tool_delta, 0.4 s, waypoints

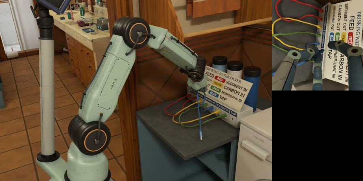R 267 559 1230, 18 70 69, 93 -34 10, 17, tips 0 -7 146, 30 17 147, -8 5 146. Base. Camera 1487, -3 41 91, 100 7 0

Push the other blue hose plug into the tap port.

R506455499504502495485t500502499i500500500m504497498
